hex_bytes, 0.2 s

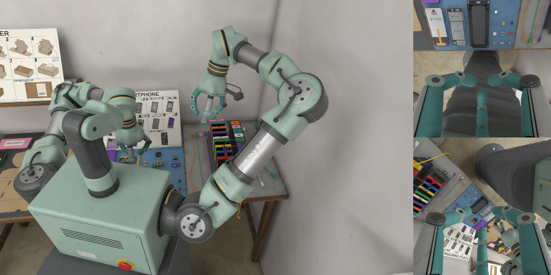R 2 514 697, -22 97 -11, -88 -25 -41, 44, tips 0 -30 147, 26 15 146, -26 15 146. L -246 692 687, 1 100 0, 81 -1 58, 22, tips 0 19 133, 16 -10 133, -16 -9 133. Base. Camera 1002, 1 66 75, 100 -2 0

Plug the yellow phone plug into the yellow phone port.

7FE7667FF7E3800800B0F8008008008008008008008008007EA87F80E81C805800D8F8008008008008008008008008008137E77FD
